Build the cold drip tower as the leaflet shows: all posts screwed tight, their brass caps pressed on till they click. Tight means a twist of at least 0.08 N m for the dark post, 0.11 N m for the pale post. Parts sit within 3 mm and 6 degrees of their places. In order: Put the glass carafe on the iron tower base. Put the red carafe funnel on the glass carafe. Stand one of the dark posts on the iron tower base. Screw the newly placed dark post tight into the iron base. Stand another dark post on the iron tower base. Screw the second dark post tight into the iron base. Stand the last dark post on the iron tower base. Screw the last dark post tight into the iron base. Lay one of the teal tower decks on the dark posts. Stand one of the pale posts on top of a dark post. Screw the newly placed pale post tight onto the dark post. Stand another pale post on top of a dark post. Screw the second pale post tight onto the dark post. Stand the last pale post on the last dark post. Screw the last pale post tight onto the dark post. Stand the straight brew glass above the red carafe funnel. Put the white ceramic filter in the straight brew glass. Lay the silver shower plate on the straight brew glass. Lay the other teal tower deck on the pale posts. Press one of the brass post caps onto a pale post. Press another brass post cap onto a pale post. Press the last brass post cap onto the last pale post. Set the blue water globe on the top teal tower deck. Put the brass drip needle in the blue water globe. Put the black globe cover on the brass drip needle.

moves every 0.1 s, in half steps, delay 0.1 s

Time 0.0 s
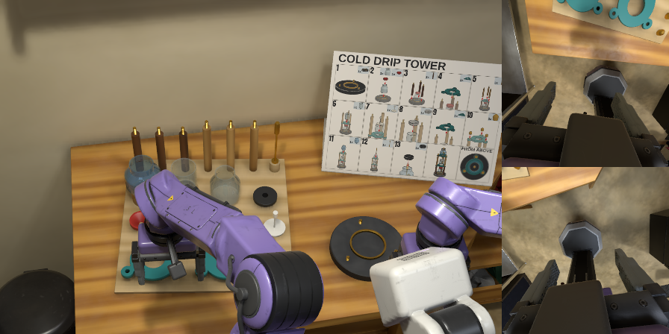C548 R576766424500600500600500509094e656711398 L469783439500600500600500510094e512693375

hold
R500494500 L500494500
R500482500e500482500 L500482500e500482500
R500464500e500464500 L500464500e500464500
R500444500e500446500 L500444500e501448498
R498432499e498438499 L501432498e500440497
R500432500e500438497 L500432500e500438497
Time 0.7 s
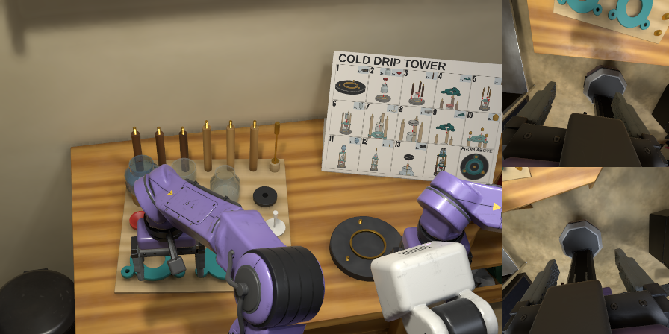C548 R576762424500600500600500509094e656707398 L469778439500600500600500510094e512690375

R500432500e500438497 L500432500e500438497
R500438500e500440500 L500438500e498440499
R500440500e500440500 L500440500e500440500
R500450500e500442503 L500450500e499442504
R501466498e502456504 L500466500e501454506
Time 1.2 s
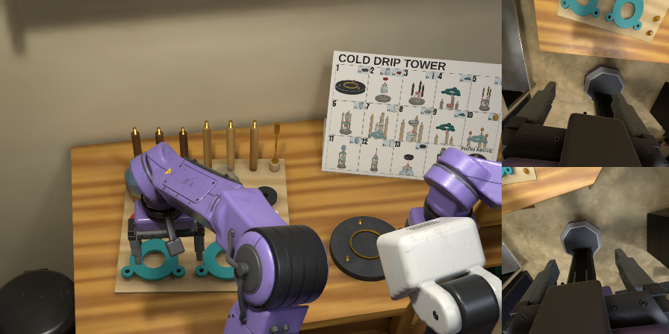C548 R576750424500600500600500509094e656696398 L469766439500600500600500509094e512678374

hold
R500494500
L500498500
hold
hold
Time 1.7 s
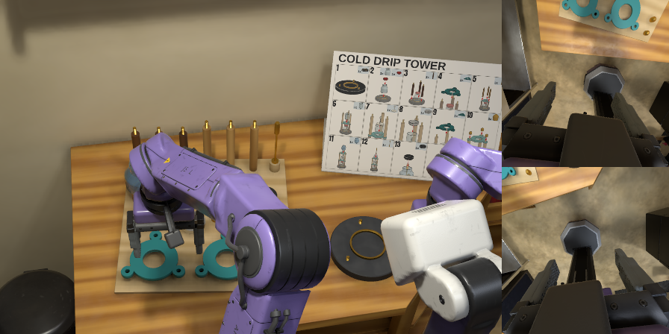C548 R576746424500600500600500509094e656690398 L469762439500600500600500509094e512672375

hold
hold
Le479492491
Le464486484
hold
hold
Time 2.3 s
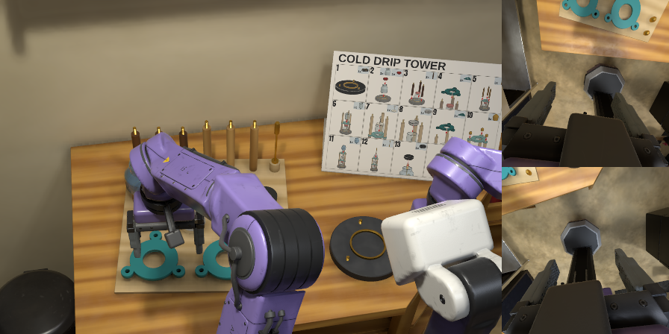C548 R576746424500600500600500509094e656690398 L469762439499600500600501510094e510672374

hold
hold
hold
hold
hold
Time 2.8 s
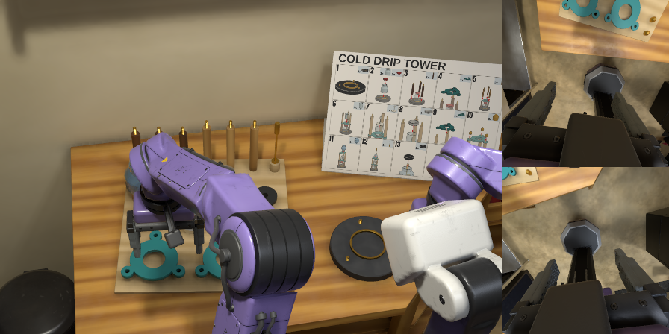C548 R576745424500600500600500509094e656690398 L469761439500600500600500510094e507671373

hold
B502500497
B509500486
B521499468
R503502505 L502502507 B532499450
L506504512 B541498438
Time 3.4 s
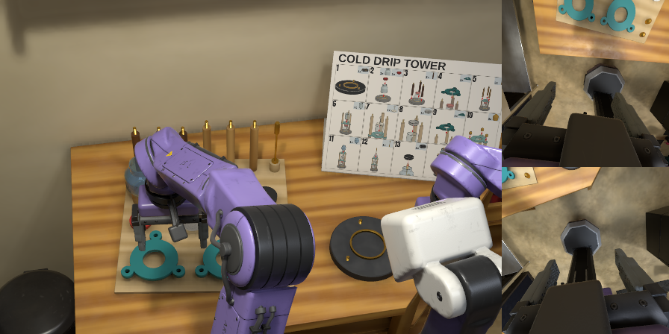C548 R579745425500600501600500506094e658690398 L472761444500600501600500506094e508671378

B546497431
B548497426
L504498498 B546497430
B541498439
B533498451
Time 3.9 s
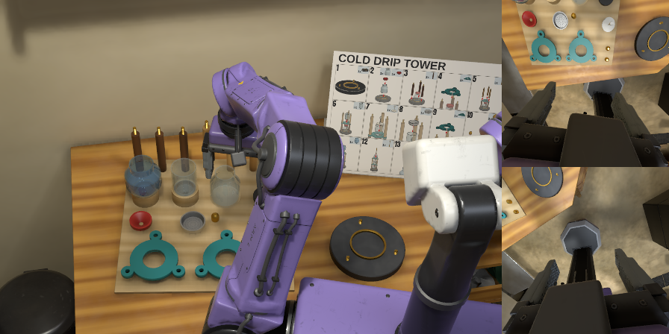C548 R598746440500600500599500485094e670691395 L498762482500600500599500485094e520671411

L497498498 B522499467
L495498496 B510500485
L491496493
R492496491
hold
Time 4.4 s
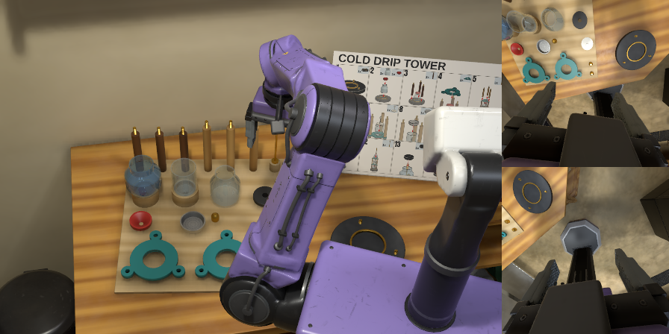C548 R611746447500600500596500472094e675691393 L517762501499600500596501472094e527671424

R499500502
hold
L503502502
hold
hold
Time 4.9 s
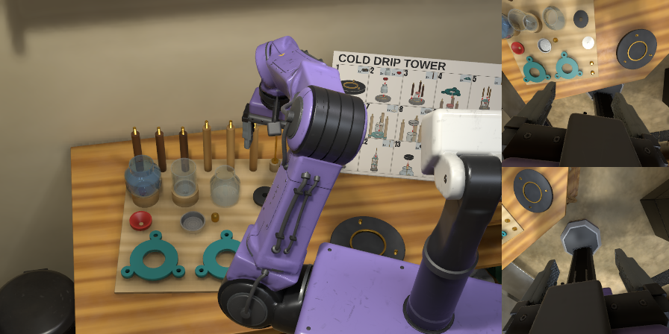C548 R610746446500600500596500473094e675690393 L515762499500600500596500473094e527671424

hold
hold
hold
hold
L502504497497500500500
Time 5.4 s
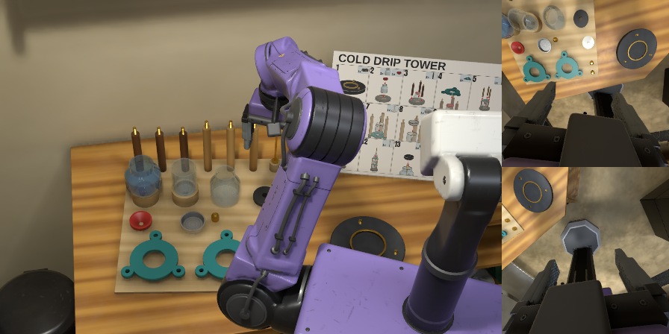C548 R610745446500600500596500472094e675690393 L515762499500600500596500473094e527671424

L507516491492504501500e492502514
L516536480483508499500e482502526
L529558467472512501500e468506544
L539576454462518500500e455510561
L548588441454524500500e441518578
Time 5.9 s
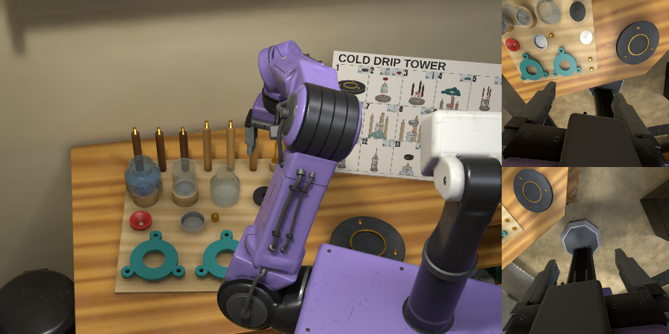C548 R610745446500600500596500472094e675690393 L517765497499600494595499470094e525671427

L556592432452528500500e429528591
L561592426450532499500e417542603
L563586425451536497500e405556609
L565576434458536495500e394574613
L561562451468536493500e383590607
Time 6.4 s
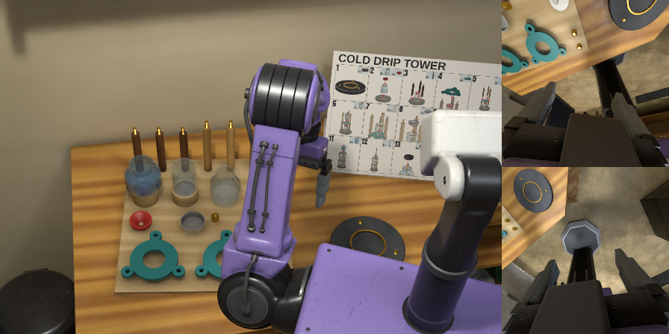C548 R610745446500600500596500472094e675690393 L528783484495593463589487455094e512676444

L555550472480530490500e375604598
L546538500493520487500e369618583
L532526530507508485500e364628564
L512518563518494484500e363632543
L487512589528480487500e364634521
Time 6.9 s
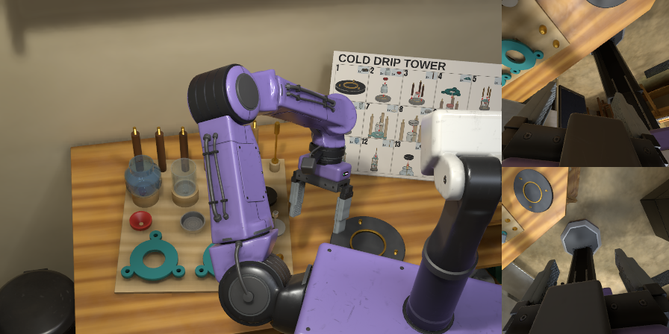C548 R610745446500600500596500472094e675690393 L538793479492587452578475442094e490695462

L457508611536464490500e364634498
L423504625539452495500e372626479
L389502629542440502500e383614462
L362500625539434508500e395598449
L341498612539432512500e405578436
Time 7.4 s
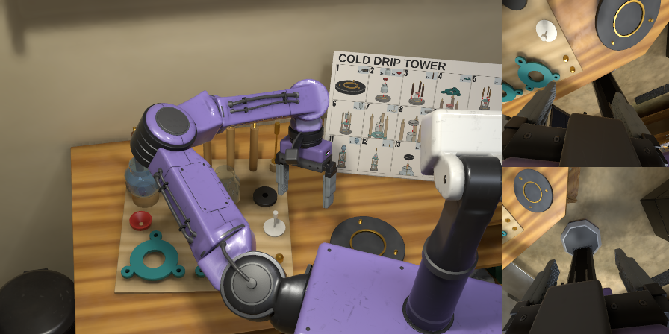C548 R610745446500600500596500472094e675690393 L531794498506595471587481454094e465720462

L333496593535434514500e419562434
L338492574530440516500e432548437
L354492554523448516500e448538447
L382492537519460515500e462528458
L417494522511472511500
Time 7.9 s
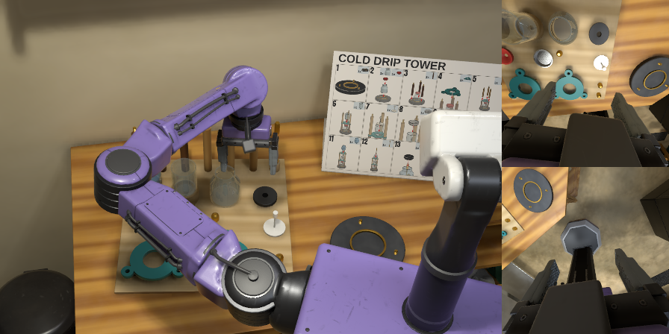C548 R610745446500600500596500472094e675691393 L504794515505600493599494488094e450732451

L453496511
hold
hold
hold
hold
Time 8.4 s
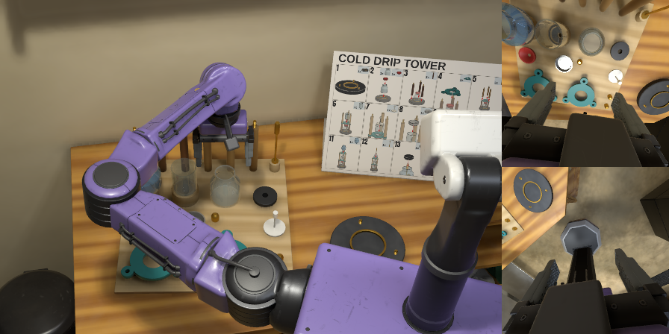C548 R610745446500600500596500472094e675690393 L490793519500600500600500504094e447734447

L501508506
L500518513
L502538527
L501556541500500500492
L501576557
L501590567502500501484
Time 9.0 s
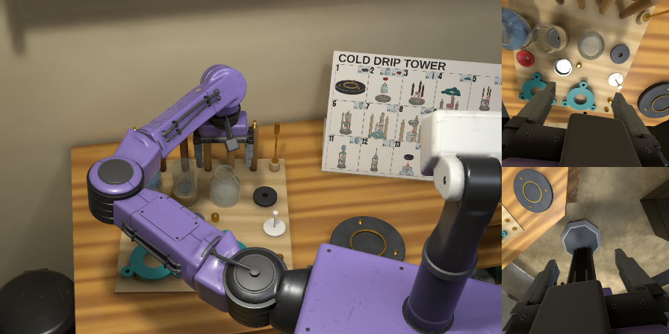C548 R610745446500600500596500472094e675690393 L490797522500600499600500504094e449735450

L501594570
L501586564503502500492
L501568551
L500548536
L500528520
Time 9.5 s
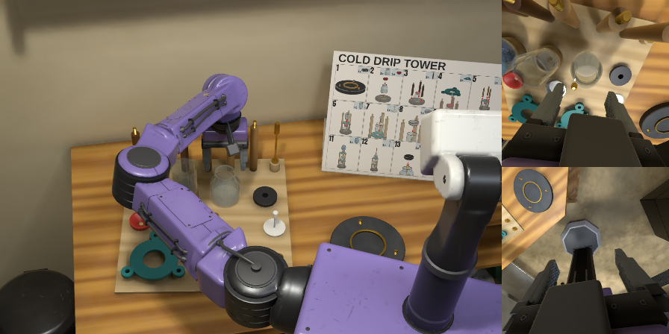C548 R610745446500600500596500472094e675690393 L490813534500600499600500503070e458738459

L500514510
hold
hold
hold
L500506500
L500514500e502514501
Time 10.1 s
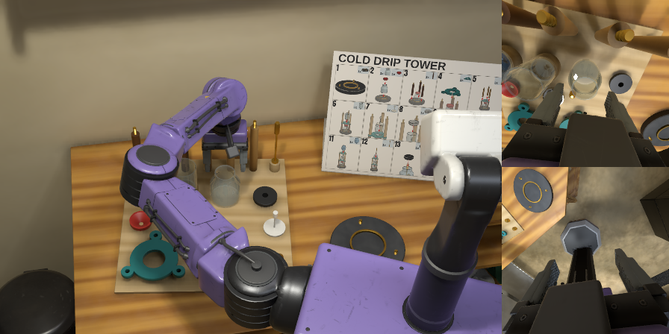C548 R610745446500600500596500472094e675690393 L490817537500600500600500503070e460739461

L498528499
L497540500
L497540500
L499534502
L502522501
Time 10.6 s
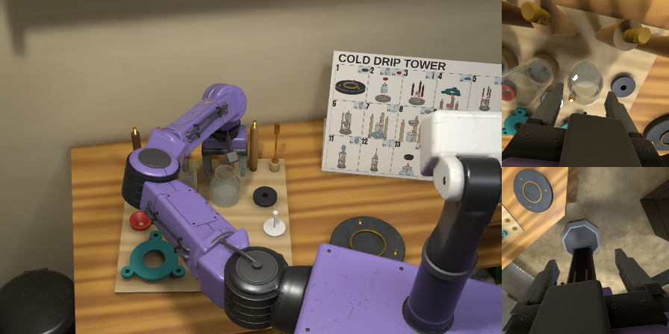C548 R610745446500600500596500472094e675691393 L490822537500600500600500503070e461742462

hold
hold
hold
hold
L498500499499500502472
hold
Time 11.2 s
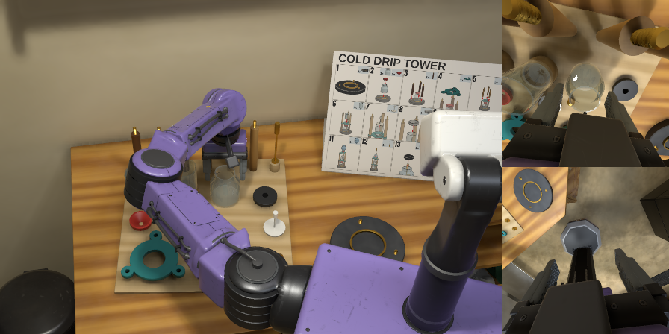C548 R610745446500600500596500472094e675691393 L490824537500600500600500503070e461743462

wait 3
L500500500500500500492
hold
hold
L500488500
L503474500
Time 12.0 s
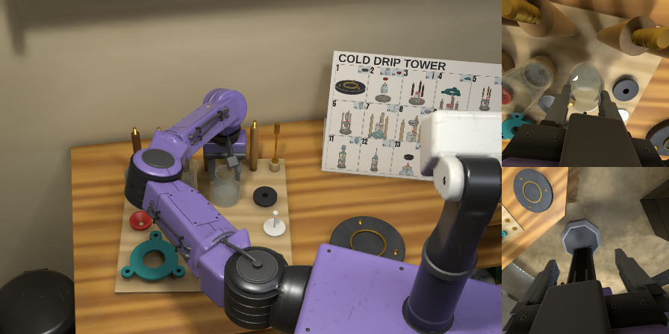C548 R610745446500600500596500472094e675691393 L490824537500600500600500503047e462743462

L518448499
L539430495
L577432492
Re500498500 L609450487500502500500e527484521
L635472486e544490532
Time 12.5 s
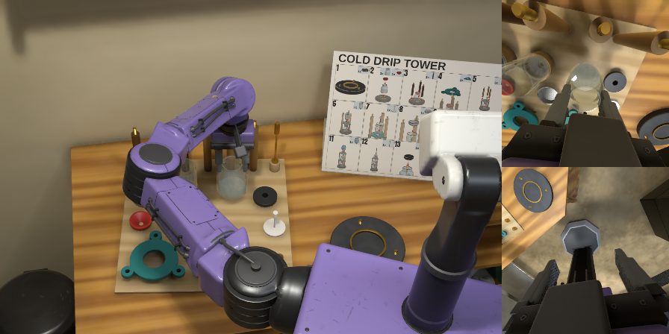C548 R610745446500600500596500472094e675691393 L496815536500600500600500503047e461739462

L646486485e554496535
L648492479e560496537
L649494472e561496535
L645494461e559494531
L642494451501502498500e557494527
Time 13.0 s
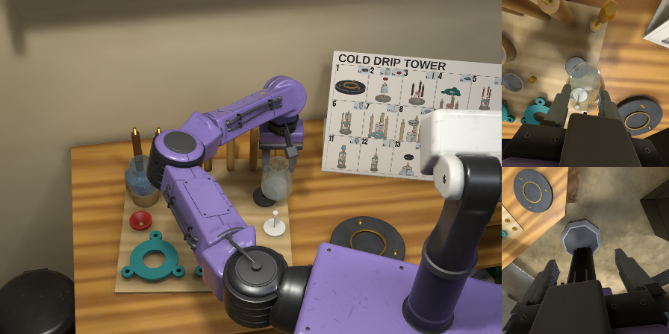C548 R610745446500600500596500472094e675690393 L521813533499600500600501502047e471738468

L638494440e557488524
L634496429500502500500e552492521
L627496419500502500500
L621494410
L616494403
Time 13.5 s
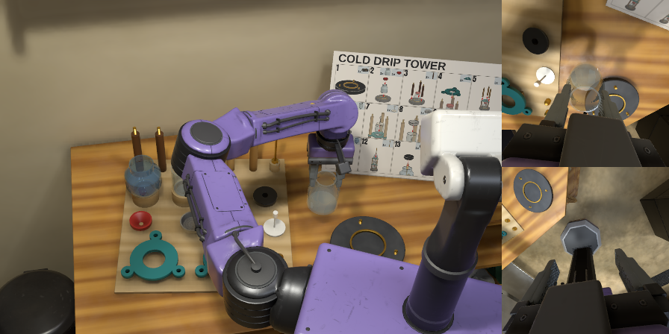C548 R610745446500600500596500472094e675690393 L547812522499600500600501501047e482736473

L612496399e553486513
L602504405500502500500e556496513
L588512417e554506512
L564522441e544512509
L538528464e531516506
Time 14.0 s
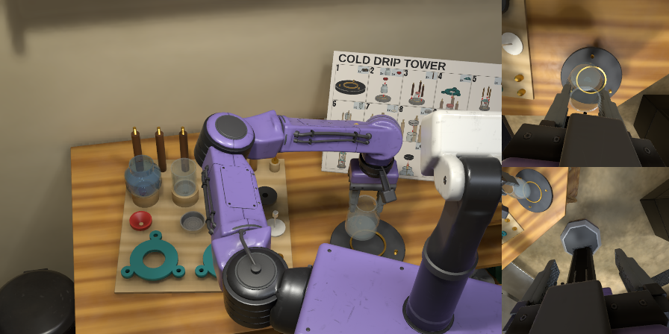C548 R610745446500600500596500472094e675690393 L569812504499600501600501500047e492734476

L516524482e513514503
Le504508501
hold
hold
L500500500
hold
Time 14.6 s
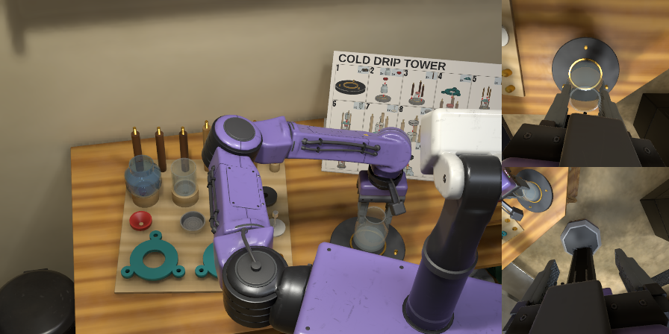C548 R610745446500600500596500472094e675690393 L572816500500600500600500500047e495736477

L500500500
L500506500498500499500
L498514499
L498520499
L498524499
L500524500
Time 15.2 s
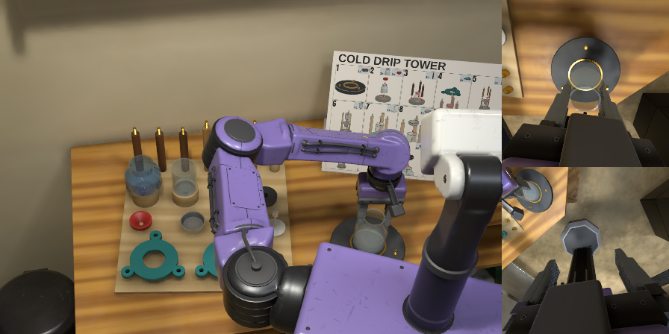C548 R610745446500600500596500472094e675690393 L572818500500600500600500500047e495737477

L500522500
hold
hold
hold
hold
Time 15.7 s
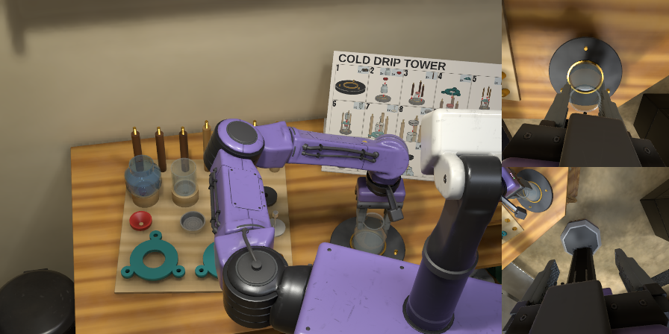C548 R610745446500600500596500472094e675690393 L572821500500600500600500500047e496739477

hold
L500504500500500500512
hold
hold
L500500500
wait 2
L500486500
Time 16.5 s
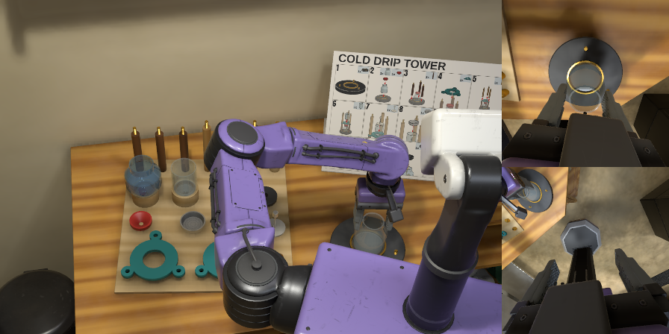C548 R610745446500600500596500472094e675690393 L572822500500600500600500500059e496739477

L497472500
L489442501
L472424503503500500500e461460492
L435432508506500499500e427468483
L396458513507500501500e401480474
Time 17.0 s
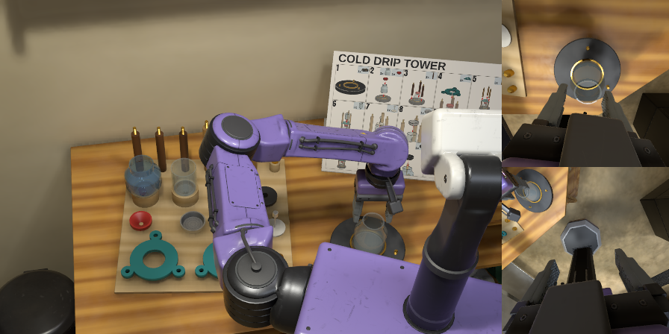C548 R610746446500600500596500472094e675690393 L570814501500600501600500500059e494735476

L368490516507498501500e380498462
L352512517507498501503e379504454
L348524519e381512445
L347528517504500501500e382514436
L350528517504500501500e390522432
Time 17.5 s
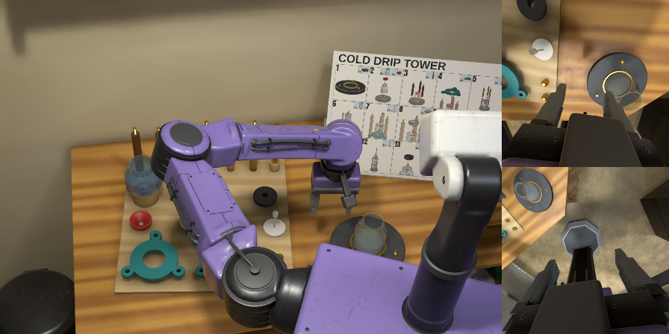C548 R610745446500600500596500472094e675690393 L545812504501600505600499501062e473733470

L348528516506500502500
L347528517506498502500
L347528517507498501500
L347528517507498501500
L348528516507498501503e431518416
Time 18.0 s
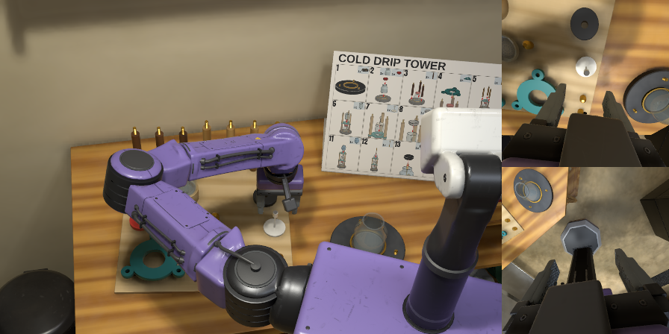C548 R610745446500600500596500472094e675690393 L517817507501600509600499501062e454737456

L347528517
L348528519506498502500
L348528519506500502500
L348528519507498501500
L350528517507500501500
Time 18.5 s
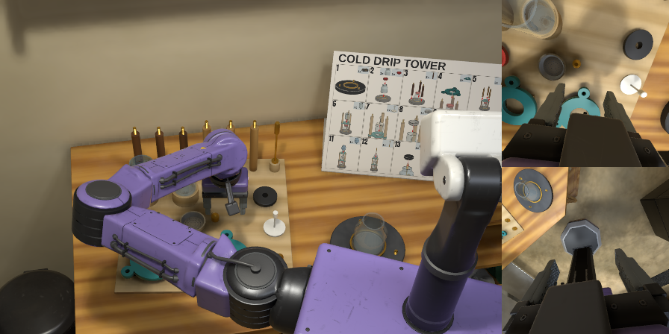C548 R610745446500600500596500472094e675690393 L488823511500599513600500502065e443739441

L347528517507498501500
L347528517507498501500
L347528517507498501503
L355526516507498501500
L368524513506500502500
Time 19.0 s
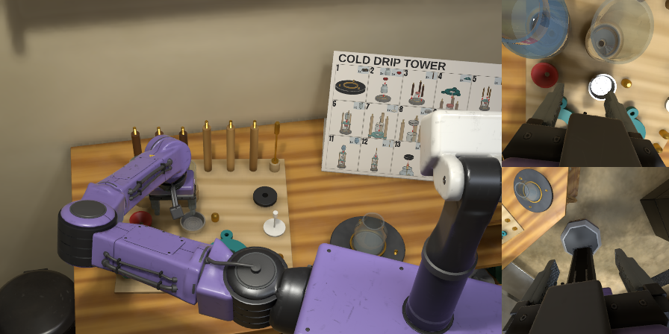C548 R610745446500600500596500472094e675690393 L463828514500599517600499503068e438741431

L395518512506500502500
L425512508
L456508504
hold
hold
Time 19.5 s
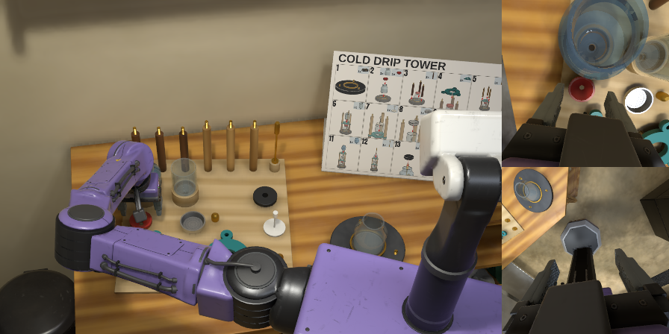C548 R610745446500600500596500472094e675690393 L443831516500598520600500503068e437741429

hold
hold
L499508502
L499518502
L499536502
L499550502
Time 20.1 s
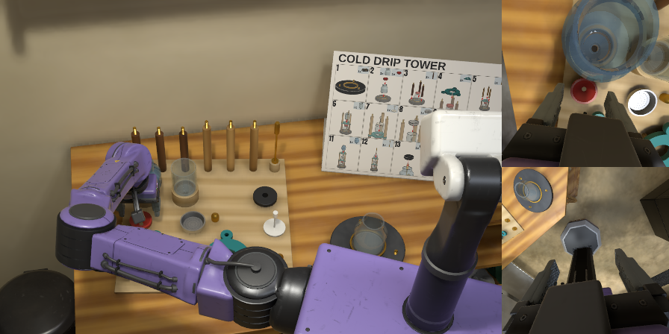C548 R610745446500600500596500472094e675690393 L442833516499598520600500503068e438741430

L499550502
L500542500
L500526500
hold
hold
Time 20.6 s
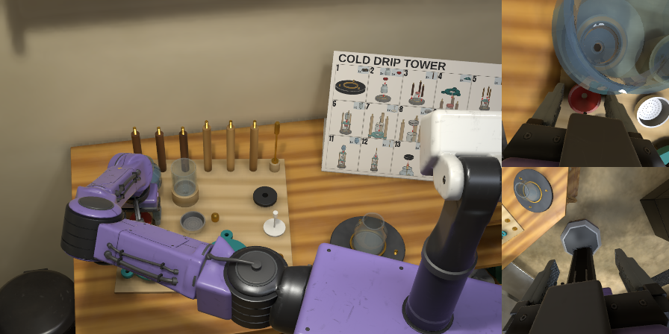C548 R610745446500600500596500472094e675690393 L442841516500598520600500503068e439742434

hold
hold
L500500500502500501479
hold
hold
L500500500501500498494
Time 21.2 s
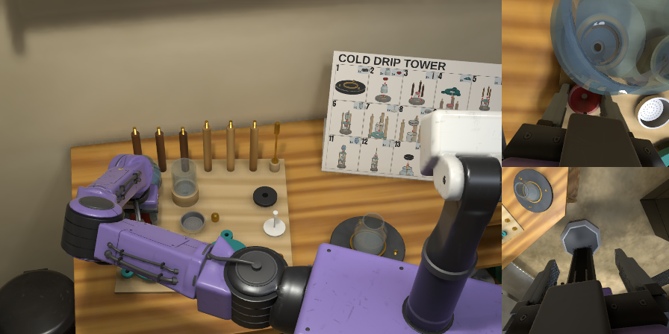C548 R610745446500600500596500472094e675690393 L442841516499598521600500503051e439742434

hold
hold
hold
hold
L500488500
L504472498
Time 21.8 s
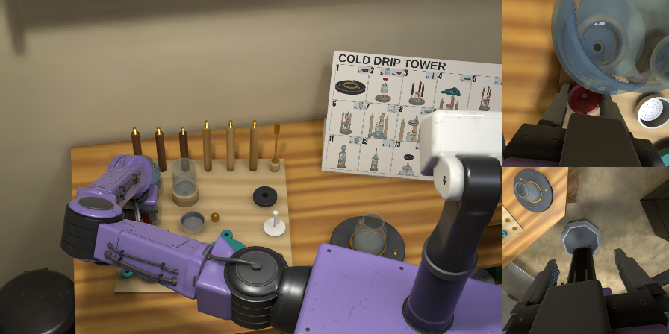C548 R610745446500600500596500472094e675690393 L442841516500598521600500503051e439742434

L520444498
L541424494
L577424492
L609436487
L635454486
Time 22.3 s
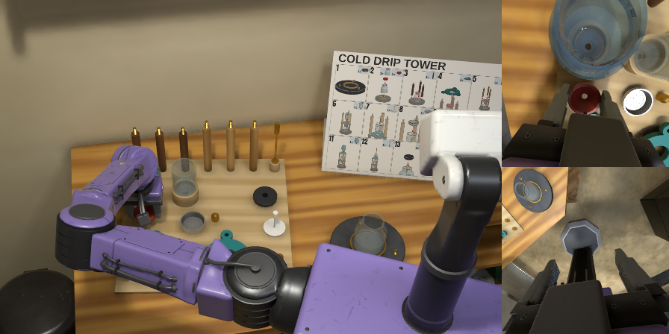C548 R610745446500600500596500472094e675690393 L447832516500598522600499503051e437741429

L649464485499502502500
L652470484
L653472483
L653472483
L654472481
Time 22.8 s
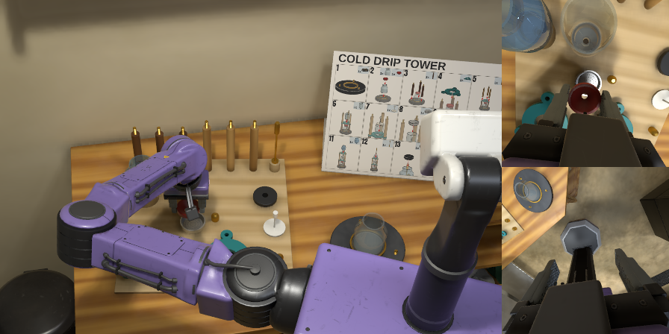C548 R610745446500600500596500472094e675690393 L470825513499598521600500502051e438740431

Re499500502 L654472481e532494563
L654474481
L654474481
L654474481500502497500
L654472481
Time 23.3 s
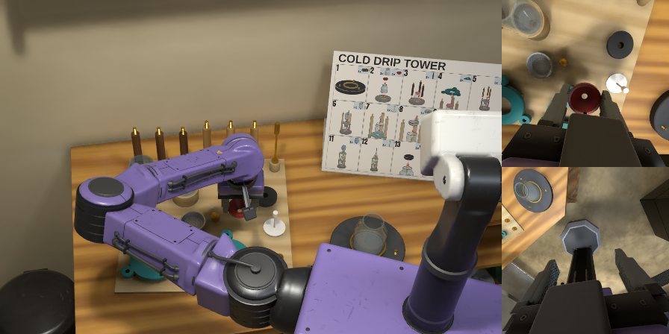C548 R610745446500600500596500472094e675690393 L502819510499598521600501502051e444739444

L653472483e575488586
L654472481500502500500e583490585
L653472483
L654474481
L653474483
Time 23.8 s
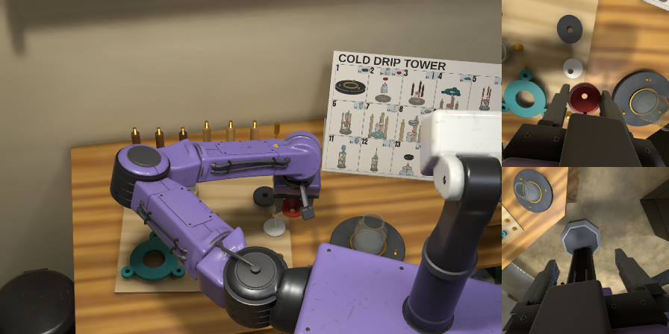C548 R610745446500600500596500472094e675690393 L528815507500598521600500501051e459736460

L654472481e618484567
L652474481501502498500
L646480482
L630492483
L595506488e586502524
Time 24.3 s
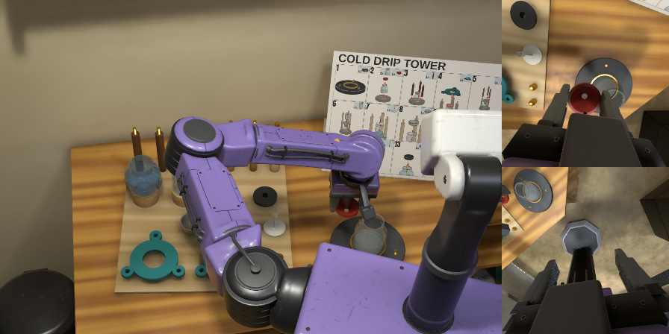C548 R610745446500600500596500472094e675690393 L559810503499598521600500501051e481733473

L559520493e553516513
Le523514506
L508514499
hold
hold
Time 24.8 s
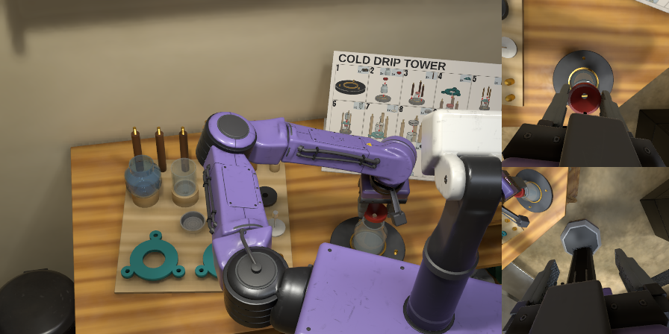C548 R610745446500600500596500472094e675690393 L572812502500598521600500500051e492734476

hold
L501508498
L500516497
L500524497
L498528499
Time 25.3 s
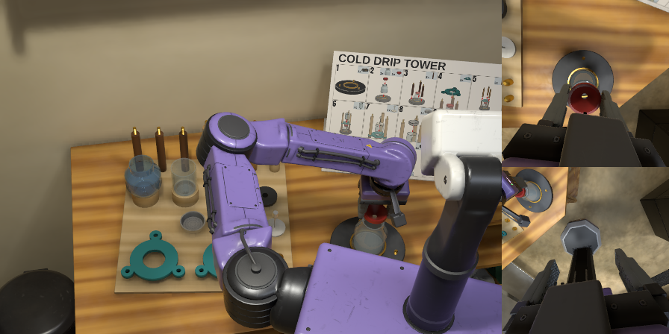C548 R610745446500600500596500472094e675690393 L572813502500598521600500500051e493734476

L500528500
L500526500
hold
hold
L500504500
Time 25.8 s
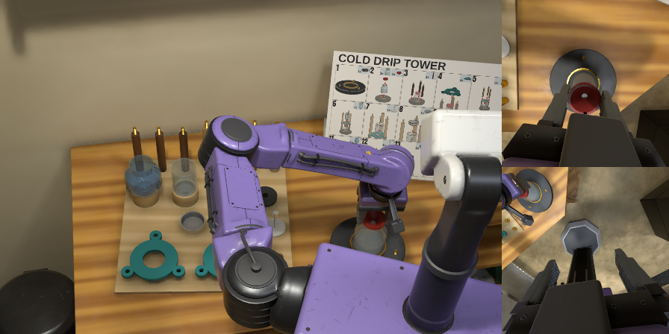C548 R610745446500600500596500472094e675690393 L572818501500598521600500500051e494736476

hold
hold
L500504500499500502513
hold
hold
hold
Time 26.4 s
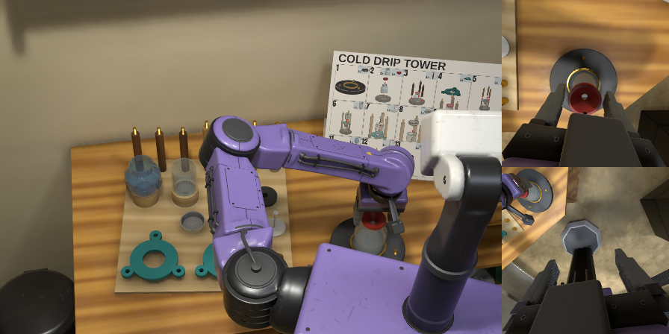C548 R610746446500600500596500472094e675690393 L572818501499598521600500500064e494737476

hold
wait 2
L500488500e493504499
L496472502e487496497
L480452510501500498500e469482494
L457440522504500498497e453470489
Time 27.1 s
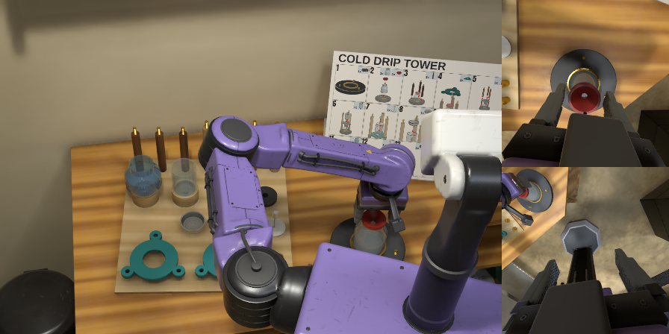C548 R610745446500600500596500472094e675690393 L572817502499598521600501500064e494737476

L424444542506500499500e426474481
L394458557507500501500e410488473
L376472568507498501500
L367480573507498501497
L363482575507498501500
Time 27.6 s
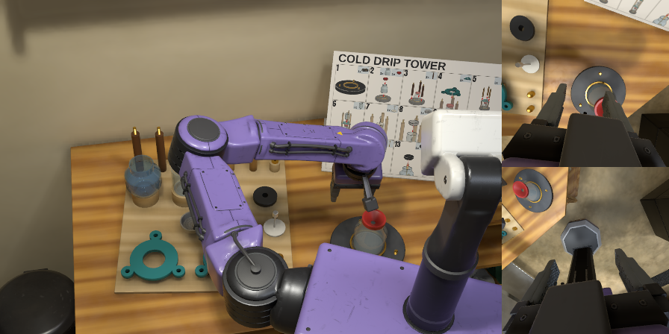C548 R610745446500600500596500472094e675690393 L556807510500597524600500500058e480733473

L363482575507498501497e411504451
L363482575509498502500e414512448
L363482575509498502500
L361482577509498502500
L361484574507500501496
